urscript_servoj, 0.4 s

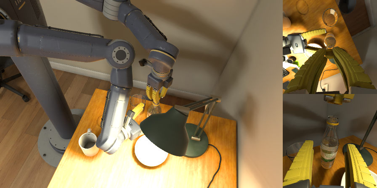R joints 82 -9 140 100 81 155 136, 609 -256 879, 72 67 -19, 69 -73 0, 92. L joints 82 -21 -80 43 -142 114 166, 625 -238 997, 0 0 -100, 63 78 0, 17. Camera 547 -761 1723, 1 59 -81, 100 3 4
servoj([1.4310, -0.1498, 2.4484, 1.7525, 1.4167, 2.7112, 2.3710]) # right
rq_move(41) # right
servoj([1.4309, -0.3582, -1.3966, 0.7572, -2.4819, 1.9940, 2.8985]) # left
rq_move(215) # left

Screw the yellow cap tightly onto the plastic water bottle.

servoj([1.3778, -0.2482, 2.3606, 1.6979, 1.6385, 2.6316, 2.5738]) # right
rq_move(42) # right
servoj([1.4306, -0.3570, -1.3960, 0.7594, -2.4823, 1.9932, 2.9000]) # left
rq_move(249) # left
